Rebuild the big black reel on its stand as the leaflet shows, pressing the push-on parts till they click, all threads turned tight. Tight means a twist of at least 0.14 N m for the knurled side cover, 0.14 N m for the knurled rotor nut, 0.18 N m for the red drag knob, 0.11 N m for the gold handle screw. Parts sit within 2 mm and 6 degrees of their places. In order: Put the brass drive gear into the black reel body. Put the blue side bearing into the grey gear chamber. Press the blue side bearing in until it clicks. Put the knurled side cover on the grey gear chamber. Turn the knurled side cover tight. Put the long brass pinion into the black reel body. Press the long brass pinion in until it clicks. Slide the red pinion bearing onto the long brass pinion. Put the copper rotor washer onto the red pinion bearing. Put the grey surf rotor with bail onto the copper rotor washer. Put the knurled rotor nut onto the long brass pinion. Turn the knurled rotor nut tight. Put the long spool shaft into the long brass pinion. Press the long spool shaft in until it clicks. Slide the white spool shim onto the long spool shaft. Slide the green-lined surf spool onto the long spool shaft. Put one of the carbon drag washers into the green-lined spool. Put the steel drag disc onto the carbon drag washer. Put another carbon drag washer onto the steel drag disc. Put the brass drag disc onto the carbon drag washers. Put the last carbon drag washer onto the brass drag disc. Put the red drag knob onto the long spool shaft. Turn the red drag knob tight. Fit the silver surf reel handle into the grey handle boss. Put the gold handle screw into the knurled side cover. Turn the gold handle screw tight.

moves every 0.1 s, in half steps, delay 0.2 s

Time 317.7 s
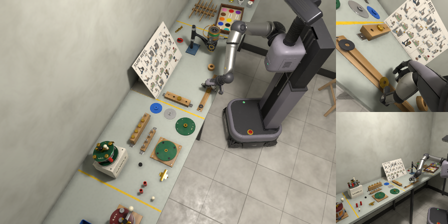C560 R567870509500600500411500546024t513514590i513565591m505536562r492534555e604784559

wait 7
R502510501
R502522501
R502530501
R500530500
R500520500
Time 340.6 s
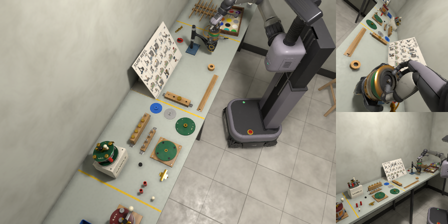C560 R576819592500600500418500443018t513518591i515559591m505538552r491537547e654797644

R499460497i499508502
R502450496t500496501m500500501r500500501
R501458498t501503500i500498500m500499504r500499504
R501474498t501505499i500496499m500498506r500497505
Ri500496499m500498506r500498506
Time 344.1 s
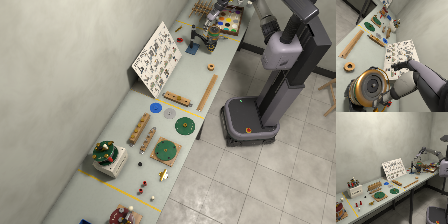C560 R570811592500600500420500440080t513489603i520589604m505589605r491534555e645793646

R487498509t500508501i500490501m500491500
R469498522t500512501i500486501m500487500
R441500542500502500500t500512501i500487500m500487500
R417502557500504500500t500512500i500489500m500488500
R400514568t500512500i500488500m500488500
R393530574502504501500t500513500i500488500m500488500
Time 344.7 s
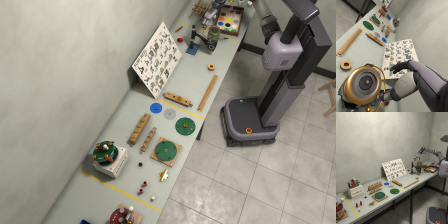C560 R565811596500600499420500441062t513501605i520575605m505577605r491534555e644792645

R397556571502504501500t500503500i500499500m500499500
R406578566t500507500i500498500m500498500r500500499
R417598557502504501500t500503500i500498500m500496500r500499500
R430612550m500495500
R437620544501504503500i500498500m500499500
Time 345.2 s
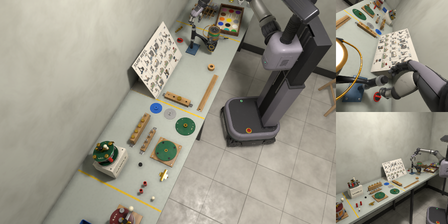C560 R544820610501600500418500443040t513514605i520565606m505567605r492534555e634788640

R441624542t500506499i499496499m500498499r500500499
R443626541t500502500i500498500m500499500r500501500
R444624539502502501500t500506499i500497499m500496499r500501499
R448620536t500498500i500502500m500500501r500500501
R451612534502502501500t500498500i500502500
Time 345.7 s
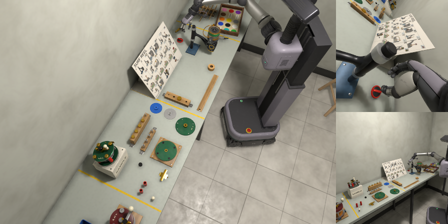C560 R531844619500600500417500444030t513518604i520560605m505562605r492534555e624792636

R463592524
R477570515
R490540506
hold
hold
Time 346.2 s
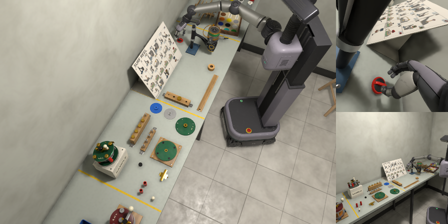C560 R523864625500600500417500445032t513517604i520562605m505562606r492534556e612803627

hold
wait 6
R504496497
hold
hold
hold
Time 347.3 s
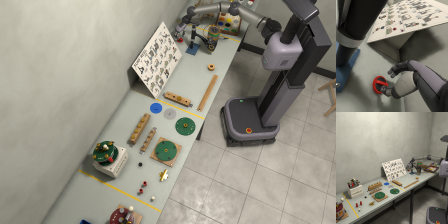C560 R523866625500600500417500445032t513517604i520562605m505562606r492534556e611805627

hold
R501508498500502500500
R503520499
R503530499
R503530499
R501522498
hold
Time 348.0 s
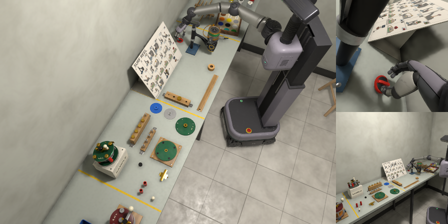C560 R523868625500600500416500446032t513517604i520562605m505562606r492534556e611805627

hold
hold
hold
Rt500505500i500496500m500494499
hold
Ri500496500m500495500
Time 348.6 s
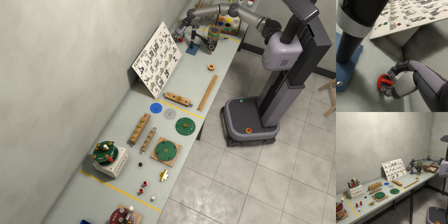C560 R523871625500600500416500446032t513517604i520562605m505562606r492534556e611807626

Rt500504500i500496500m500496500
Rt500503500i500496500m500496500
Rt500503500i500496500m500495500
Rt500503500i500496500m500495500
Rt500504500i500496500m500495500
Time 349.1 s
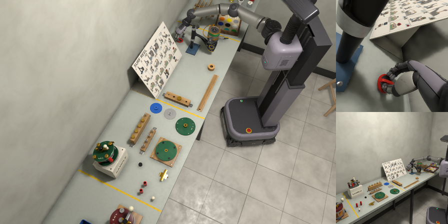C560 R523871625500600500416500446018t513523604i520555605m505554605r492534556e611807626

Rt500504500i500496500m500495500
Rt500504500i500496500m500495500
Rt500504500i500495500m500495500
Rt499502500i500495500m500499500
Rt499499500i500495500
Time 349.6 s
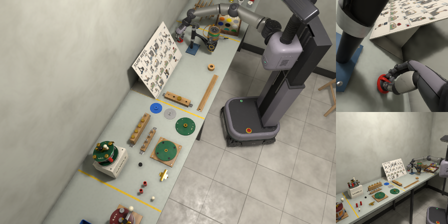C560 R523871625500600500416500446008t513528604i520549605m505547606r492534556e611807626

Ri500495500
Rt500506498i499499499m500496498
Rt501515496i499497498m499493497r500500498
Rt502521492i498494496m499490495
Rt502521492i498492496r500500497
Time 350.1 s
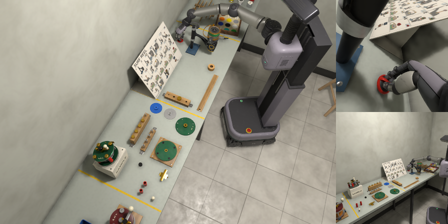C560 R523871625500600500416500446004t513528604i520545605m506546605r492534556e611807626

Rt502519492i498491496
Rm499490495r500500498
Rr500500498
Rr500500498
hold
